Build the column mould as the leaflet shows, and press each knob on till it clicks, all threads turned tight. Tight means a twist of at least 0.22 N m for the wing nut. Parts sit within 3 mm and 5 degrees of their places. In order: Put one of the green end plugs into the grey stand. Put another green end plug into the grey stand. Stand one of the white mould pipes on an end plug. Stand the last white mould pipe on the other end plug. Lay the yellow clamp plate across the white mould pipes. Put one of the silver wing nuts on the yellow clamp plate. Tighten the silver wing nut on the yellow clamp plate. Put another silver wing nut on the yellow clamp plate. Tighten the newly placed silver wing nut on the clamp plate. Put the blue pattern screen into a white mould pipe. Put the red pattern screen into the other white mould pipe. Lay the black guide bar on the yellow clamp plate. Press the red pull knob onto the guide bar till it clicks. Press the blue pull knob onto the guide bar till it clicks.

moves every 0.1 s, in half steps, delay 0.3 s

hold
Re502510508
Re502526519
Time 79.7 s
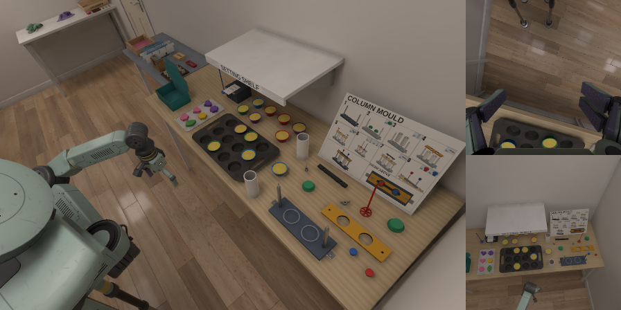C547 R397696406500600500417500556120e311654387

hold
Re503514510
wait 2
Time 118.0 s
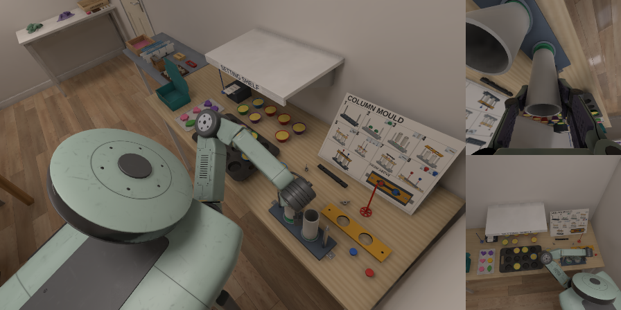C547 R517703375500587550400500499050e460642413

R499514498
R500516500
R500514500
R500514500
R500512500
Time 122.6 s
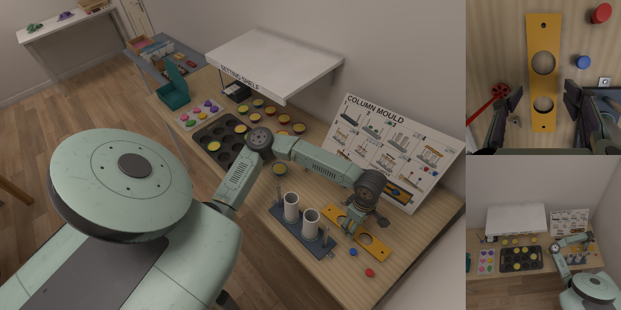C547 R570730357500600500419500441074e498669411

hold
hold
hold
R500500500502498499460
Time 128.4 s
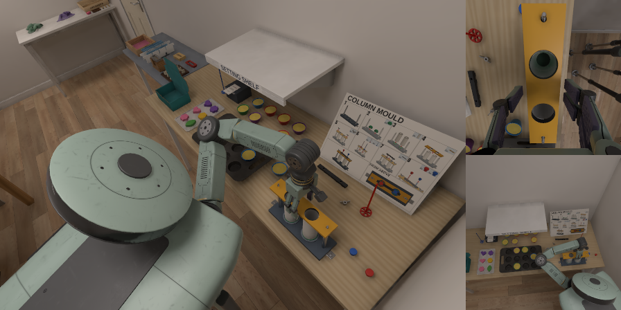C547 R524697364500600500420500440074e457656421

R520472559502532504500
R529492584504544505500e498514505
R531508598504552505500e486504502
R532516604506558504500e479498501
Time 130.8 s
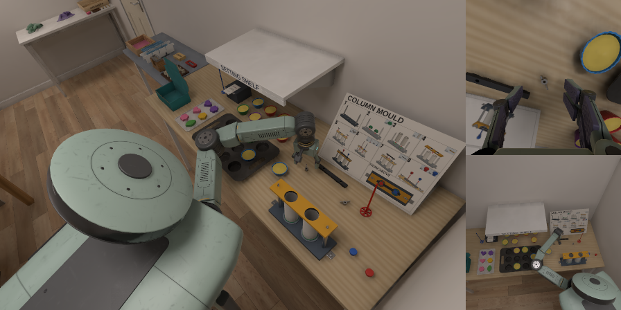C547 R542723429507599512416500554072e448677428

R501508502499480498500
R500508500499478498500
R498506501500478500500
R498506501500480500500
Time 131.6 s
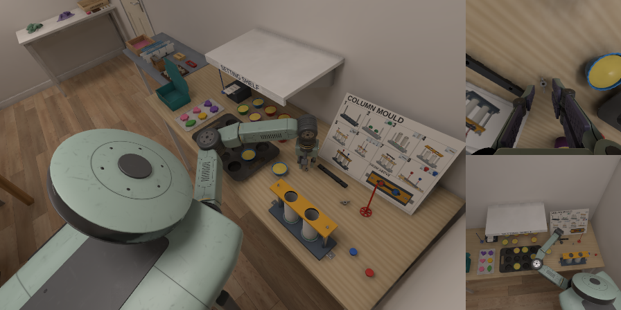C547 R542726429504599513404501528032e450676428

R502528504
R504532503500498500500
R504530503
R501518502
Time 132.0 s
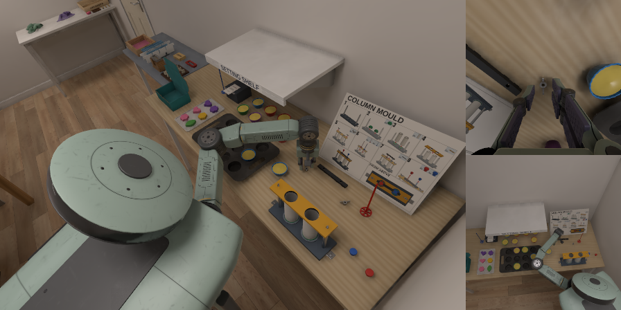C547 R542729430503599514401500516032e451678428

hold
hold
R500502500500500500469
hold
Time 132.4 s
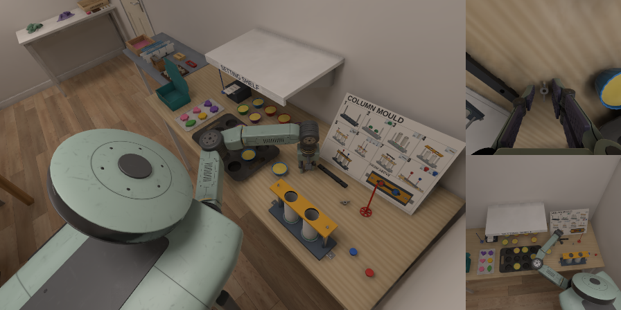C547 R542733430503599514401500516032e451679428

hold
hold
hold
hold
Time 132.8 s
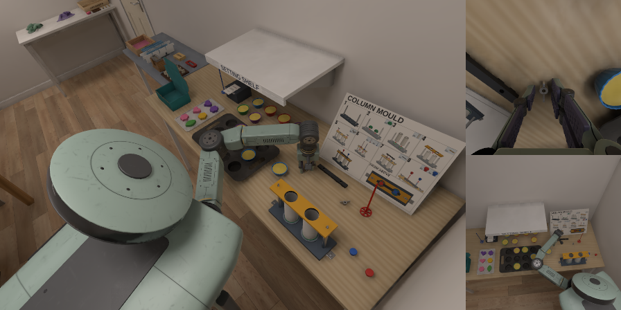C547 R542734430502599514401500515024e451679428

hold
hold
R500496500
R500474500
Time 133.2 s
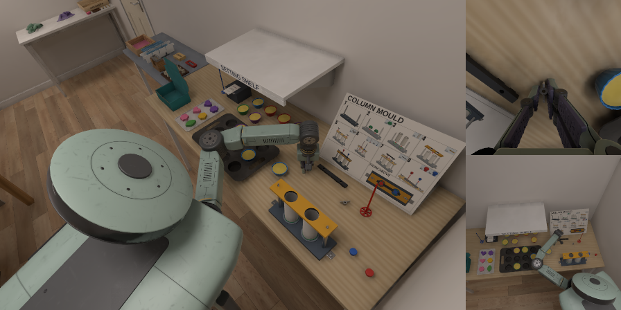C547 R542734430503599514401500516013e451679428

R499446494500502500500
R498428472500506500500
R496424446502510499500
R496430422502516499500e510468493
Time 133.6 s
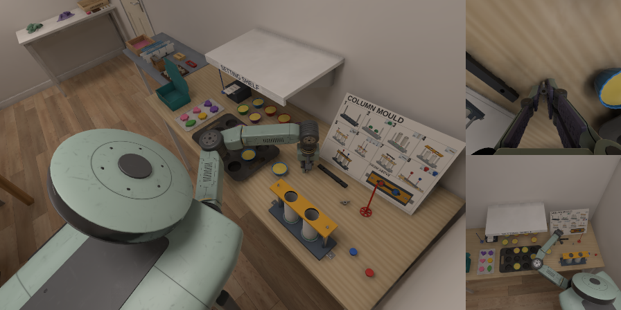C547 R542730430503599514401500516013e451677428

R495436407500518500500
R496440398499520503500
R496440395499520503500
R496438395498522501500
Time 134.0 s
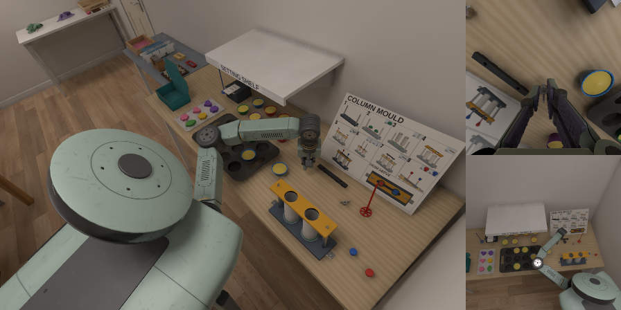C547 R542715418505599515403501524013e452670426

R496436400498522501500
R496436400498522501500
R497438397498520501500
R496440398498520501500
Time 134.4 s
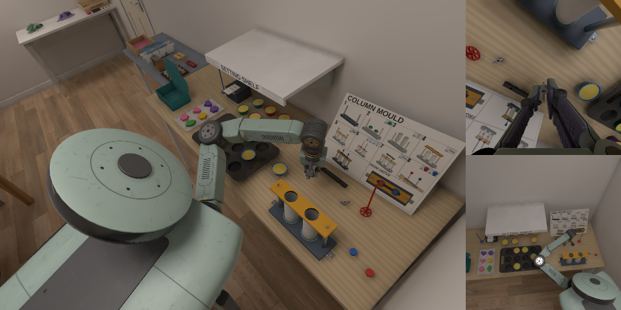C547 R541703397506599514408500538013e458662423

R497442397498522501500
R496440395498522501500
R496440395498522501500
R495440396498520501500
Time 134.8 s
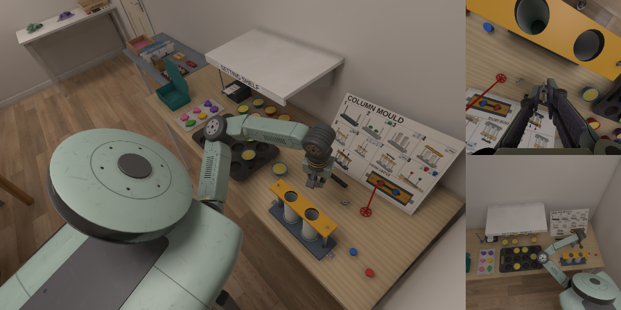C547 R541690376508599513414500551013e467653418

R497444402498520501500
R497462415500518500500
R498488436500514500500
R499518461
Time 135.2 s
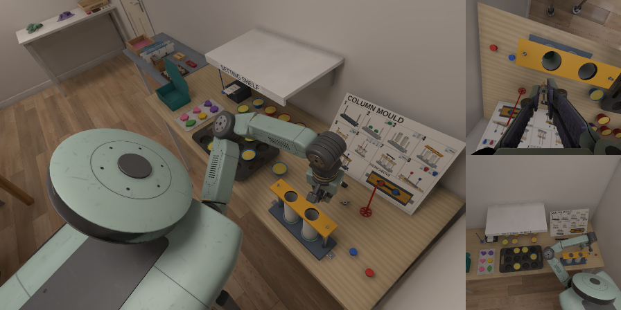C547 R540677354509599511423500564013e478644410

R499534485498504501500
R500528496
hold
hold
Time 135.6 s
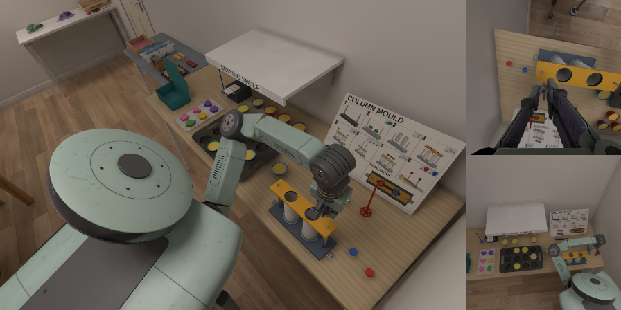C547 R540676342510599511429500570013e483642406

hold
R504522503
R504546505
R504558503
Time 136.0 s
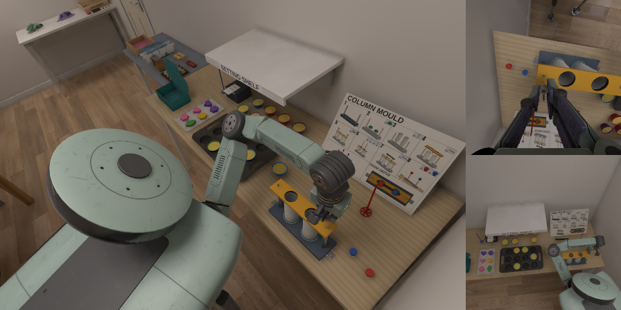C547 R540679342510599510429500571013e483643407

R501552502
R500538500
R500524500
R500516500
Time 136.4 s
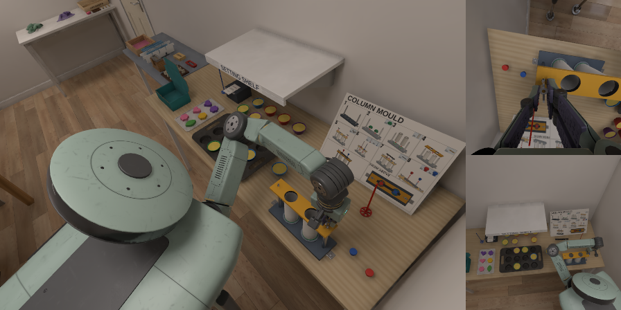C547 R541689343510599510429500571013e484647409

R500520500
hold
R501518502
hold
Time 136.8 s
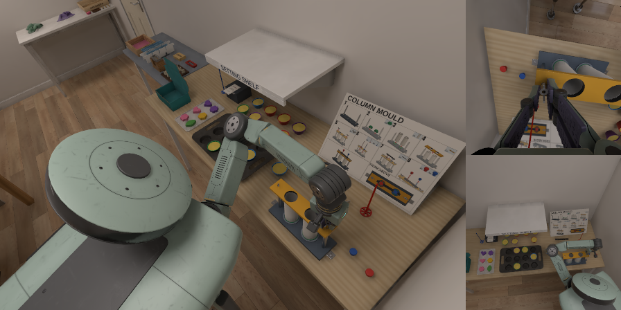C547 R540691343511599510429501571013e483648410

hold
R503500501
R503484501
R501466502
R497456499
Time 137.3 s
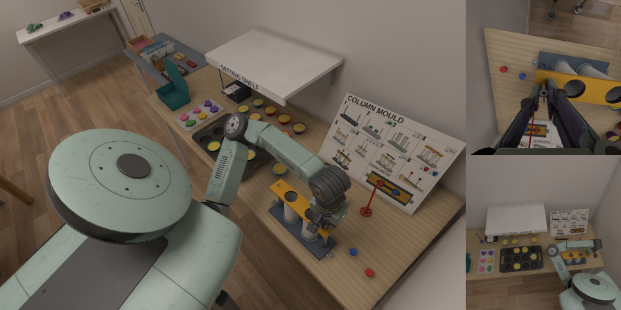C547 R540692343510599510429501571012e484648410

R500458500
R502460499
R500470500
R500482500
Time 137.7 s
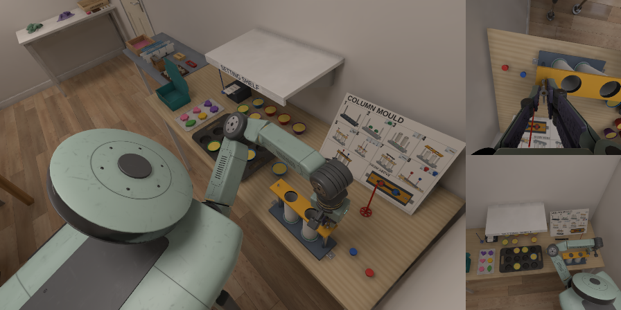C547 R540685343510599510429500571012e483645408

R500494500
hold
hold
R500520500501500502500
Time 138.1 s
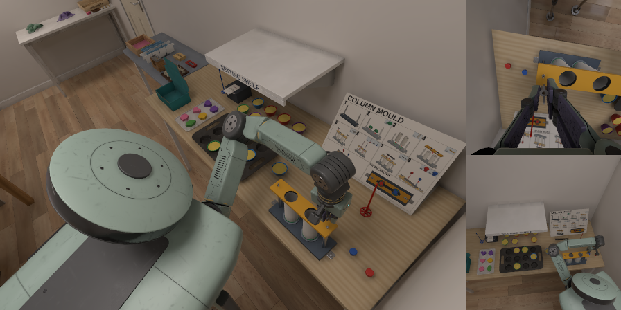C547 R540680343510599510429500571012e483643407

R500542500502500504500
R500552500502500504500
R500550500
R500536500
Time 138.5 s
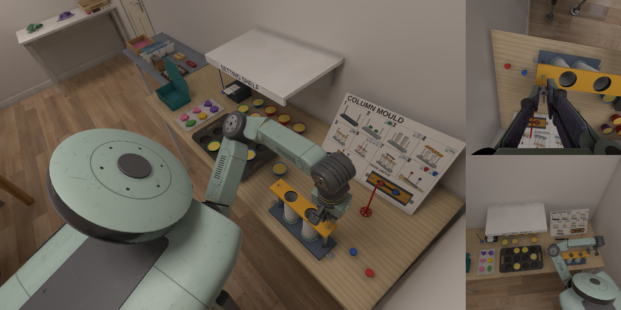C547 R540684343509599511429499571012e484645408

R500524500
R500516500
R500514500
hold
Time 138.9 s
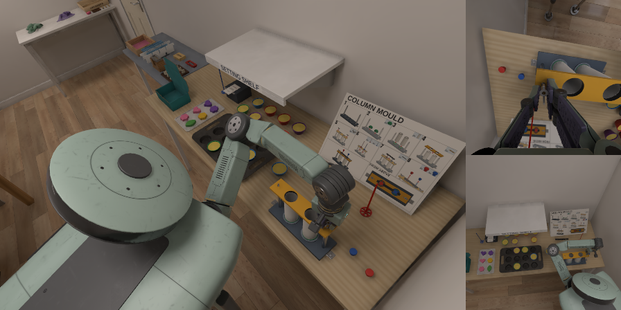C547 R540692343508599511429498571012e485647409

hold
R500498500
R500482500
R500466500
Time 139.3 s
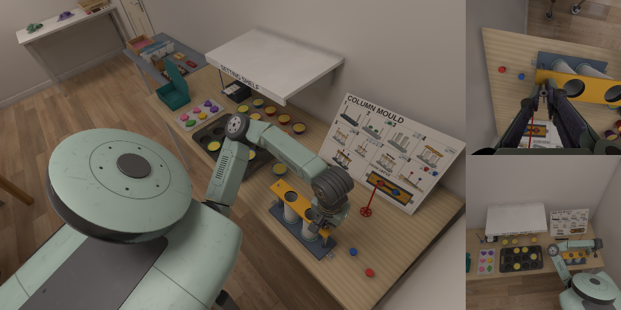C547 R540692343509599511429498571012e485647409

R500458500
R500456500
R500460500
R500470500
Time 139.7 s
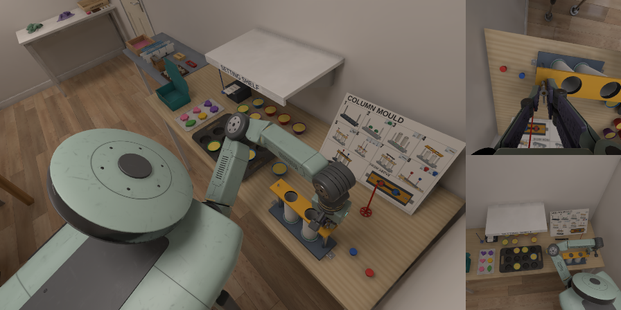C547 R540686343508599511429498571012e484646408

R500482500
hold
hold
hold
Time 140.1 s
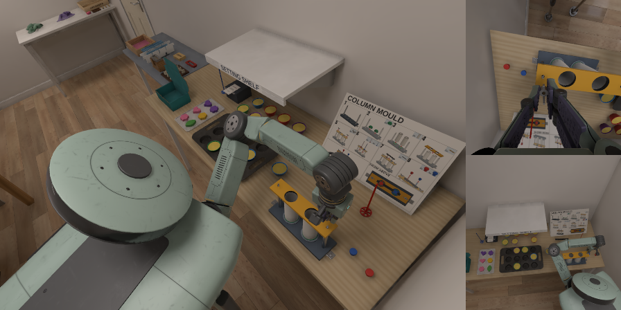C547 R540680343508599511429498571012e484643407

R502514499498500501500
R502528499496500502500
R501536502497500504500
R501536502497500504500
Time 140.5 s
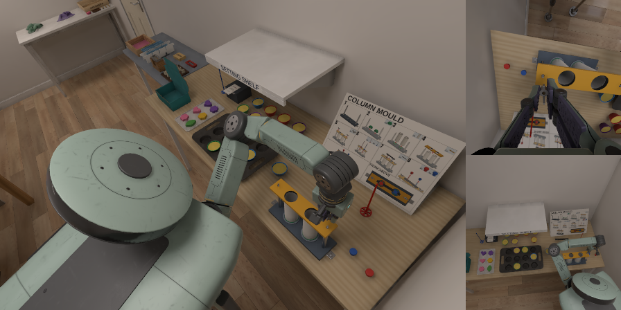C547 R540680343508599510429498571012e484643407

R500534500
R500528500e496508506
R500518500
hold
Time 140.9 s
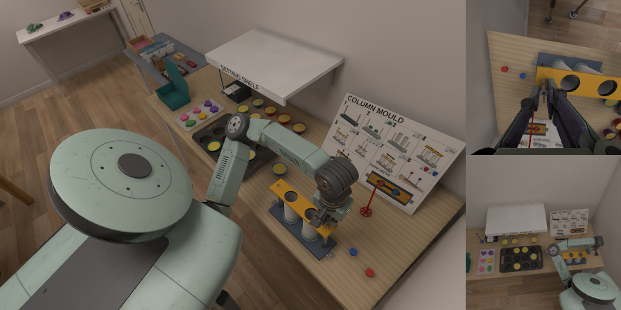C547 R541688343506599509429498571012e485647409

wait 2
R500502500
R498504501
R498508501
R500512500
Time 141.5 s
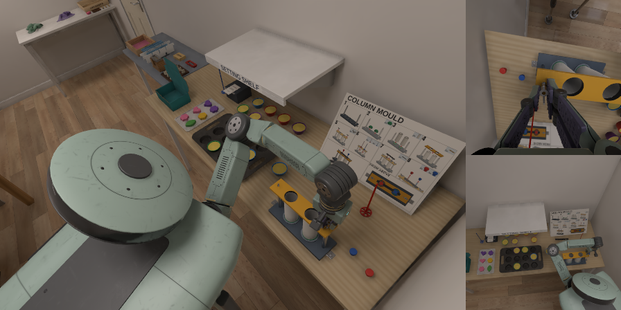C547 R541690343506599508429498571012e485647409

R500514500
R500514500
R500514500
hold
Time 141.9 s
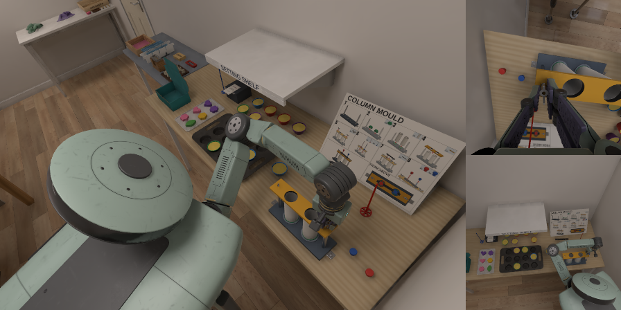C547 R541692343506599508429498571012e485648409

hold
R500498500
R500482500
R500466500
R500458500
